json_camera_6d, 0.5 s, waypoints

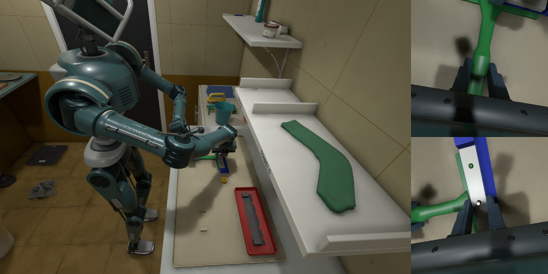R 75 95 959, -9 54 83, 99 -2 12, 23. L -46 99 952, 36 69 63, 10 64 -76, 26. Base. Camera 704, 5 -77 -63
{"right": {"position": [0.075, 0.095, 0.959], "rotation": [-0.079, -0.840, 0.537, 0.992, -0.016, 0.122], "gripper": 0.023}, "left": {"position": [-0.046, 0.099, 0.952], "rotation": [0.928, -0.334, -0.162, 0.097, 0.640, -0.763], "gripper": 0.026}, "base": [0.000, 0.000, 0.000]}

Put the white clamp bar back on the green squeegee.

{"right": {"position": [0.075, 0.096, 0.960], "rotation": [-0.080, -0.840, 0.537, 0.992, -0.016, 0.122], "gripper": 0.036}, "left": {"position": [-0.046, 0.099, 0.952], "rotation": [0.929, -0.333, -0.163, 0.097, 0.641, -0.761], "gripper": 0.000}, "base": [0.000, 0.000, 0.000]}
